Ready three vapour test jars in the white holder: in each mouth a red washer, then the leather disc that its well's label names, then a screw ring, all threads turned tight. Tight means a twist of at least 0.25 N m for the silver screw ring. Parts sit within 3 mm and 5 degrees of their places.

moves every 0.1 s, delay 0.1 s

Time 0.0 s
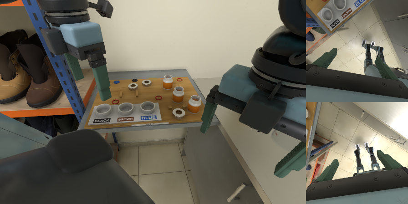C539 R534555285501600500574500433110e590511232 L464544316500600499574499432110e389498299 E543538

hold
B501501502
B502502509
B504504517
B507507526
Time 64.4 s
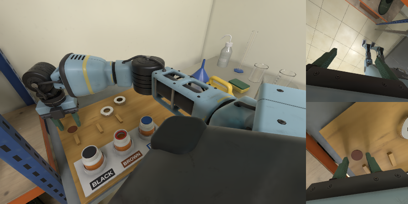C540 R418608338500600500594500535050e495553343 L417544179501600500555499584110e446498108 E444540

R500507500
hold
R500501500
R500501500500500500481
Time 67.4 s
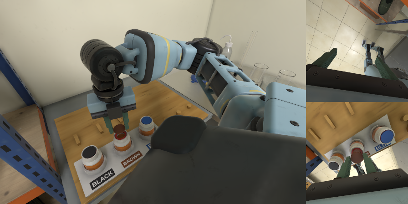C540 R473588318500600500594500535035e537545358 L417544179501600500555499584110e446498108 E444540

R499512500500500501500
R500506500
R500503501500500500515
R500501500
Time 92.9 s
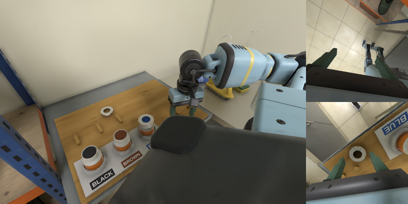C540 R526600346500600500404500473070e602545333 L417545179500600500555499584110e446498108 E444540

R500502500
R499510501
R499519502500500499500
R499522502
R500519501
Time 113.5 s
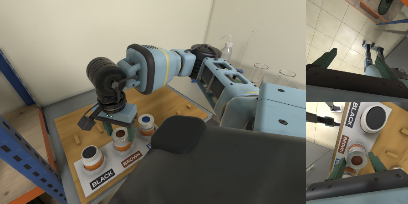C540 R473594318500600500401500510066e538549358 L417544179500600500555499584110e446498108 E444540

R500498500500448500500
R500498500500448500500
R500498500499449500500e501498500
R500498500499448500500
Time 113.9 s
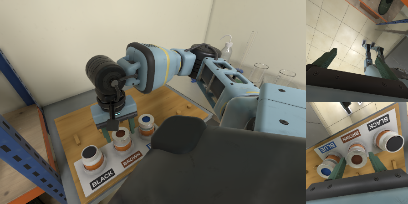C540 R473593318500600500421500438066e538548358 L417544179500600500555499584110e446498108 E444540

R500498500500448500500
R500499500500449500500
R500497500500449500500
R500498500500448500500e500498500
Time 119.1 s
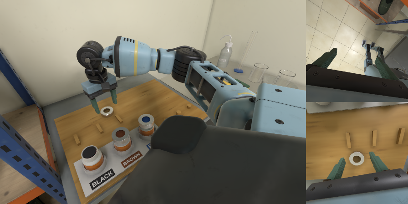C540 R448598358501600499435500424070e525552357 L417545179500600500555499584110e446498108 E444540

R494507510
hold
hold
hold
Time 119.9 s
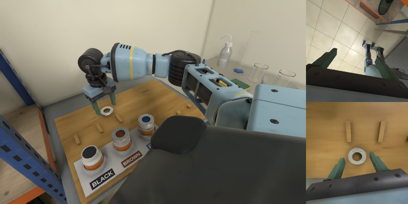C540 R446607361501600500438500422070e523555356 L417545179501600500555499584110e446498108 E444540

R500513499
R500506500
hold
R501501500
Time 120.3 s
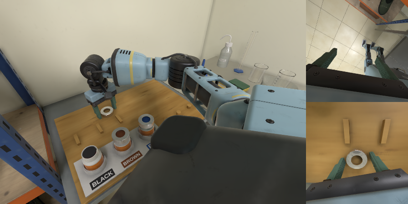C540 R446610361500600500438500422070e523556356 L417545179500600500555499584110e446498108 E444540

R501501500500500500474
hold
hold
hold
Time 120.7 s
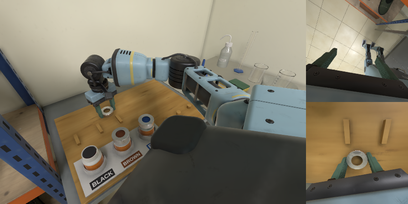C540 R447610361500600500438500422054e524556356 L417545179500600500555499584110e446498108 E444540

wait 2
R500490500500499500500
R500480498500498501500
R500474490499493501500e503486502
R502474480499487501500
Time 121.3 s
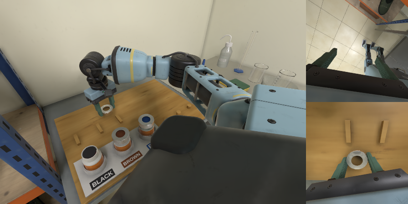C540 R447603359500600499442499419054e524553356 L417544179501600500555499584110e446498108 E444540

R503478472499484501500
R503482466499483502500
R504486463499483502500
R504486463499483502500
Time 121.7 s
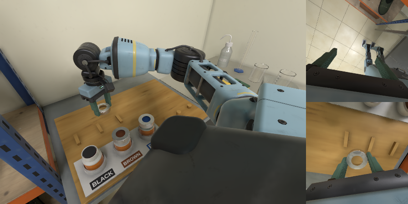C540 R448595348498600499461498408054e526550357 L417544179500600500555499584110e446498108 E444540

R504486463499483501500
R504486463499483501500
R504486463499483502500
R504487463499483502500
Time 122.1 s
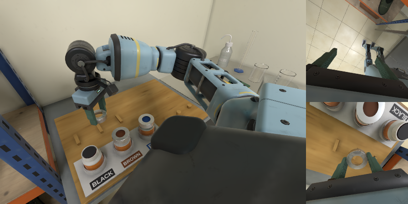C540 R451589332496600497486497401054e525548357 L417544179501600500555499584110e446498108 E444540

R504488462499483502500
R504489462499484502500
R504491462499484502500
R504493464500484502500
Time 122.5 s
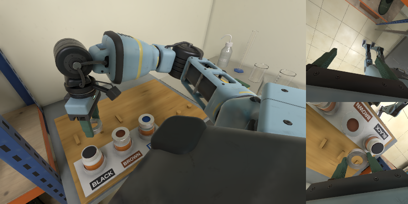C540 R453584313493600495514496401054e521547356 L417544179501600500555499584110e446498108 E444540

R503494469500488502500e489494497
R502496477499493501500
R502498488
R501500496
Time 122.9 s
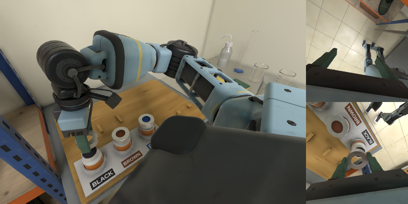C540 R454582303492599494527496404054e517546355 L417544179500600500555499584110e446498108 E444540

R500500500500500500500
hold
R500502500
R500512500
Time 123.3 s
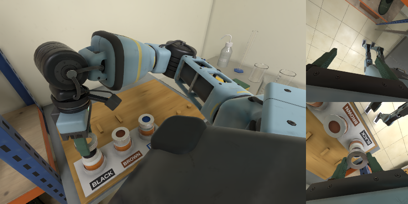C540 R454583303492599494527496404054e517546355 L417544179500600500555499584110e446498108 E444540

R500522500
R500520500
R499512500
R499506500
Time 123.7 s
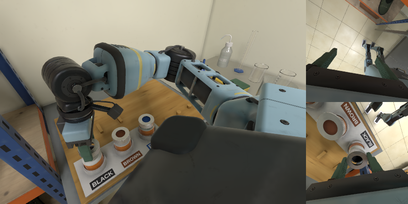C540 R454590303492599494527496404054e518550355 L417544179500600500555499584110e446498108 E444540

R499503499
R499501499
R498500499
R499501499501500499500
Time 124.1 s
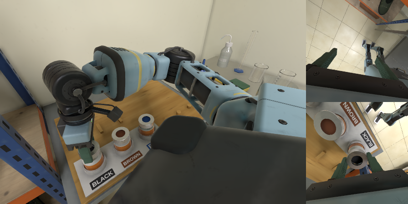C540 R454591302492599494527496404054e517550354 L417544179500600500555499584110e446498108 E444540

R500502499503500497500
R500501500503500496500
R500500500503500496500
R500500501503500496500
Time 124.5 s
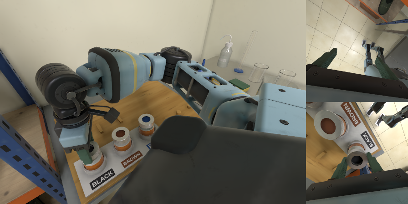C540 R454591302497600498527498404054e514549353 L417544179501600500555499584110e446498108 E444540

R500501501503500497500
hold
hold
hold
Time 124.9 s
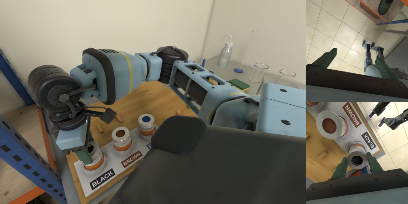C540 R454592303500600500526500404054e512549353 L417544179500600500555499584110e446498108 E444540

R501500500500500500512
hold
hold
hold
R500500500500488500500
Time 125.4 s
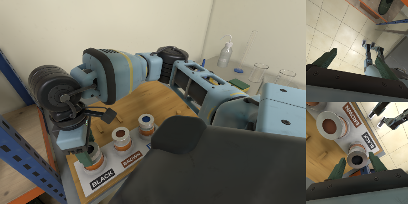C540 R454592303500600500526500404066e512549353 L417544179500600500555499584110e446498108 E444540

R500500500500467500500
R500500500499452500500
R500501499499448500500e499499499
R499501500500447500500
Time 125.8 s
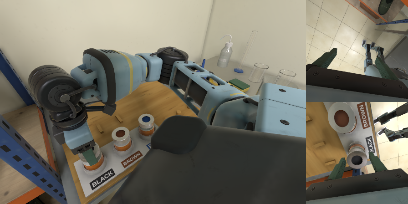C540 R454592303500600500571500429066e512549353 L417544179500600500555499584110e446498108 E444540

R499500500500447500500
R500500500500447500500
R500500500500447500500
R500501500499447500500
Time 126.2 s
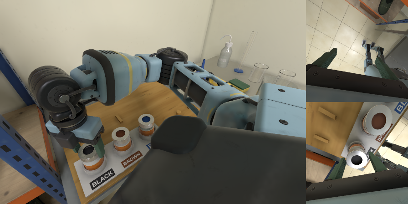C540 R454592303500600500600500500066e511550352 L417545179501600500555499584110e446498108 E444540

R500501499499446500500e500499500
R500500500500447500500
R500500500500447500500
R500500500500447500500
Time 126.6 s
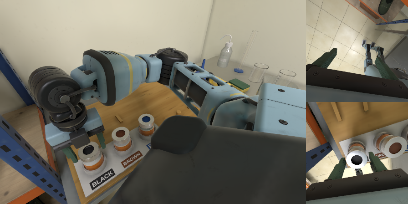C540 R454592302500600500570500572066e511550352 L417544179501600500555499584110e446498108 E444540

R500501500500447500500
R500501500500447500500
R500501500500447500500e500499500
R500500500500455500500
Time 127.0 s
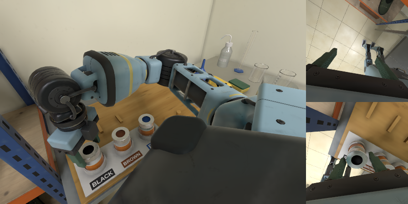C540 R454592302500600500499500600066e511551352 L417544179500600500555499584110e446498108 E444540

R500500500500469499500
R500500499499484499500
R500500500499494500500
R500500500
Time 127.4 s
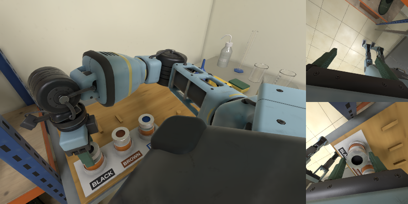C540 R454592302500600500460500592066e511551352 L417544179501600500555499584110e446498108 E444540

hold
hold
R500500500501500500478
hold
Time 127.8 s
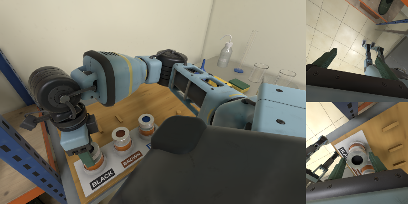C540 R454592302500600500459500591056e511551352 L417544179500600500555499584110e446498108 E444540

R500500500500500500500
hold
R500501500
R500503500
R500505500500512500500
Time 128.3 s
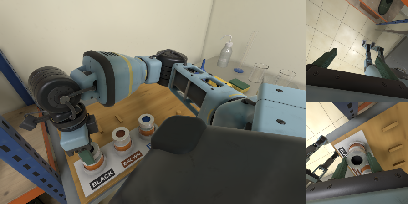C540 R453592302500600500459500591054e511551352 L417544179500600500555499584110e446498108 E444540

R500505500500533500500
R500505500500548500500
R501505500501553499500e500499500
R501505500501553499500
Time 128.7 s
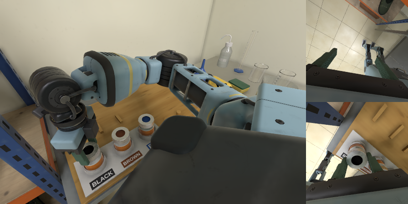C540 R453593302500600500528500596054e511551352 L417545179500600500555499584110e446498108 E444540

R500505500501554499500
R500505500500554500500
R501505500500554500500
R501505500500554499500e500499500
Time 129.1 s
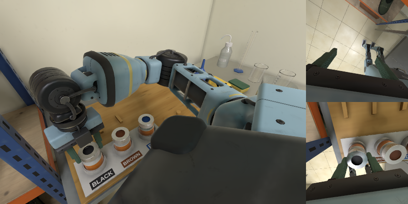C540 R453593302499600500583501556054e511552353 L417545179501600500555499584110e446498108 E444540

R500504500500554499500
R501504500501553499500
R501505500501554499500
R501505500500554499500
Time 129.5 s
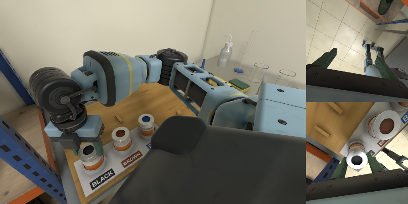C540 R453593302499600500598501480054e511551353 L417544179500600500555499584110e446498108 E444540

R501504500500554499500
R501504500500553499500e500499500
R501505500500554499500e500498500
R501505500500554499500
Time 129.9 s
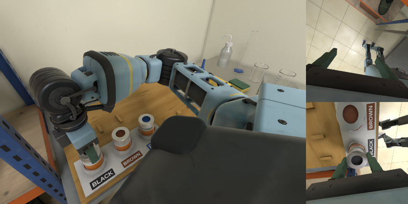C540 R453593302499600500555501416054e512550353 L417544179500600500555499584110e446498108 E444540

R501504500500554499500
R501505500500554499500
R501505500500553499500
R501505500500554499500
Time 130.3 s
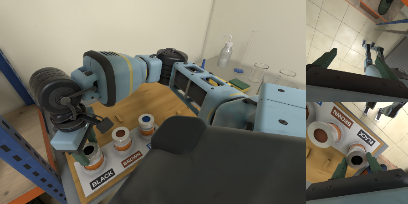C540 R453593302499600500479500402054e512550353 L417544179500600500555499584110e446498108 E444540

R501505500500554499500e501499500
R501505500500553499500e501498500
R501505500500554499500
R501504500500554499500
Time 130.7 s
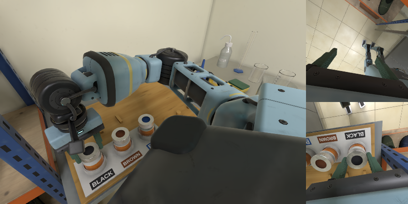C540 R453593303499600500411500455054e512550353 L417545179501600500555499584110e446498108 E444540

R501503500500554499500
R501503500500553499500
R500502500500554499500e500498500
R500501500500542499512
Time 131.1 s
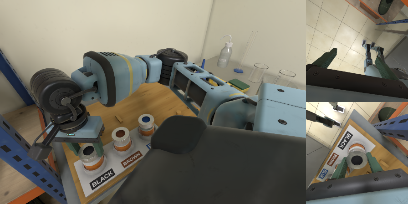C540 R453594303500600500402500522054e512550353 L417545179500600500555499584110e446498108 E444540

R501501500500521499500
hold
R500500500
R500500500500489500500
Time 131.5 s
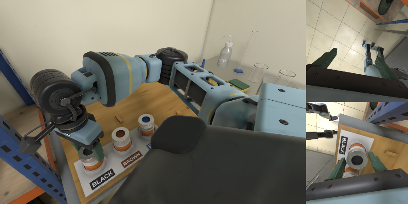C540 R453594302500600500408500539066e512550353 L417545179500600500555499584110e446498108 E444540

R500500500500468500500
R500500500500453500500
R500500500499449500500
R500500500499448500500
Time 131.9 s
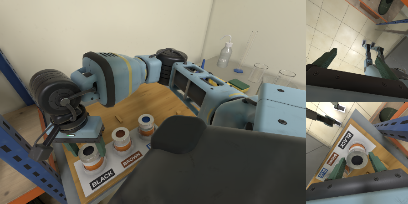C540 R453594302500600500404500472066e511551352 L417545179500600500555499584110e446498108 E444540

R500500500500448500500e499498500
R500500500500448500500
R500500500499448500500
R500500500499449500500
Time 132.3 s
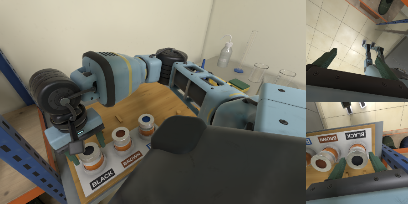C540 R454593302500600500452500412066e511550352 L417544179500600500555499584110e446498108 E444540

R500501500499449500500
R500500499499448501500e501499500
R500500500500448501500
R500500500500448500500
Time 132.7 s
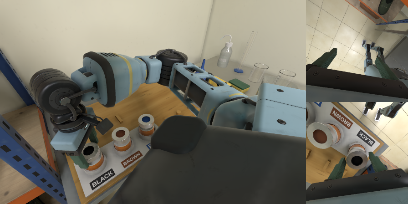C540 R453594302500600500527500404066e512551353 L417545179500600500555499584110e446498108 E444540

R500501500500449499500
R500500500499449500500
R500500500499448500500
R500500500499448500500e500498500
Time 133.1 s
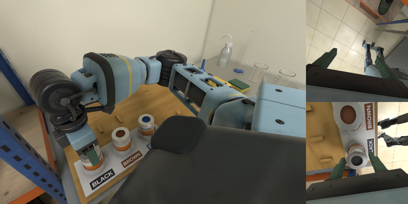C540 R454594302500600500581500441066e511552352 L417545179501600500555499584110e446498108 E444540

R500500500500448500500
R500499500500449501500
R500500500499449500500
R500500500499448500500
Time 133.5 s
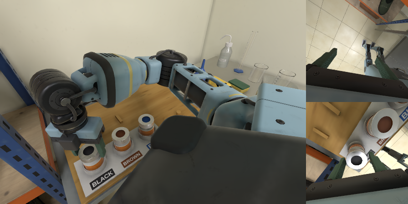C540 R454593302500600500599500514066e511552352 L417545179500600500555499584110e446498108 E444540

R500500500500448500500
R500500500500448500500e500498500
R500500500500448500500
R500500500499448500500
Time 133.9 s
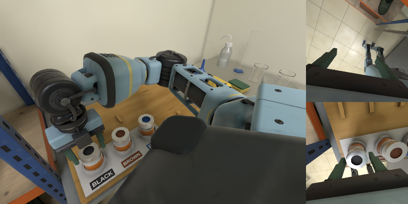C540 R453594302500600500561500579066e511552352 L417545179500600500555499584110e446498108 E444540

R500500500499448500500
R500500500500448500500
R500500500500449500500
R500500500500456500500e499498500
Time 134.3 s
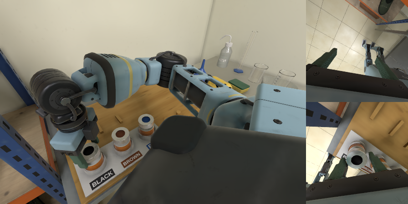C540 R453594302500600500488500599066e511553352 L417545179501600500555499584110e446498108 E444540

R500500500500470500500
R500500500500484500500
hold
hold
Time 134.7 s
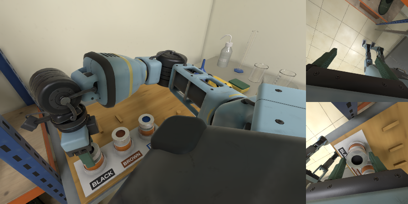C540 R454593302500600500460500591066e511552352 L417544179500600500555499584110e446498108 E444540

hold
R500500500500500500478
hold
hold
hold
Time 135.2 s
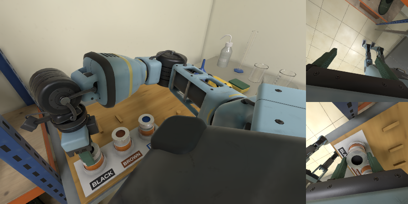C540 R454593302500600500460500591054e511552352 L417544179500600500555499584110e446498108 E444540

R500501500
R500503500
R500504500500512500500
R500505500500533500500
R500505500501548500500
